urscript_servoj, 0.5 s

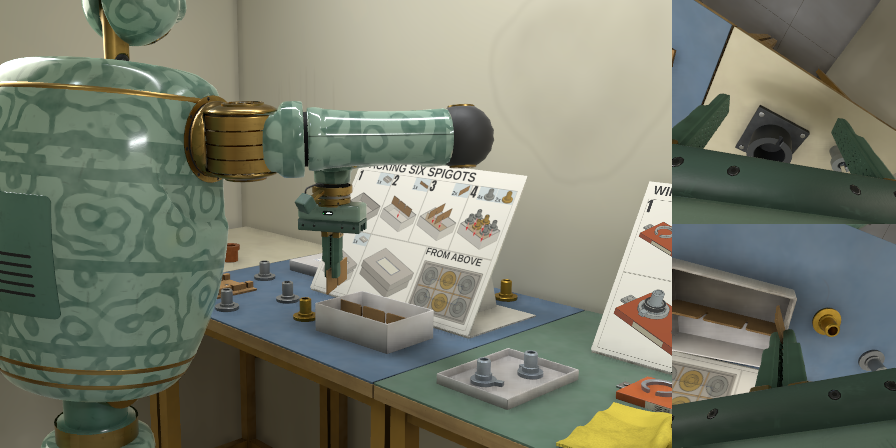R joints 101 56 -102 133 113 -97 96, 365 -210 104, 1 1 -100, -21 98 0, 2. L joints 104 68 -105 109 117 -94 70, 452 353 96, 0 -1 -100, -1 100 -1, 110. Torso joints 297. Base. Camera -888 -965 471, 84 50 -19, 51 -86 0
servoj([1.7637, 0.9732, -1.7837, 2.3267, 1.9716, -1.7001, 1.6683]) # right
rq_move(251) # right
servoj([1.8085, 1.1819, -1.8411, 1.9038, 2.0374, -1.6383, 1.2185]) # left
rq_move(0) # left
set_torso([0.297])
set_base([0.000, 0.000, 0.0000])

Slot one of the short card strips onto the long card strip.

servoj([1.7500, 1.1552, -1.8145, 2.3745, 1.9299, -1.6980, 1.7058]) # right
rq_move(255) # right
servoj([1.8091, 1.1817, -1.8414, 1.9045, 2.0370, -1.6393, 1.2201]) # left
